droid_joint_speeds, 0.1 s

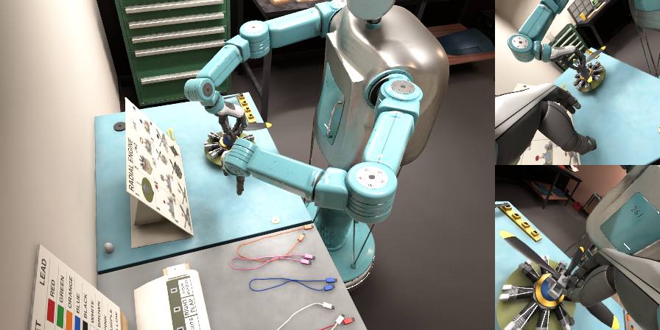R joints 88 -4 -95 49 110 -108 -135, 446 -23 128, 3 -1 -100, -98 -20 -3, 8, tips 15 35 124, 21 58 125, 5 58 125. L joints 94 64 -96 104 113 -54 -45, 458 240 174, 0 0 -100, -26 97 0, 63, tips 15 -8 125, 22 -86 126, 4 -85 125. Torso joints 334. Base. Camera 509 935 962, -9 -69 -72, -99 11 2

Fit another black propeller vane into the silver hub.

[-0.05, -0.03, -0.02, -0.06, -0.04, 0.03, -0.05, 1.00, 0.000, 0.000, 0.000, 0.000, 0.000, 0.000, 0.000, 0.000, 0.000, 0.00, 0.00, 0.00, -0.01, 0.00, 0.00, -0.01, 0.34, 0.000, 0.000, 0.000, 0.000, 0.000, 0.000, 0.000, 0.000, 0.000, 0.000, 0.000, 0.000, 0.00]
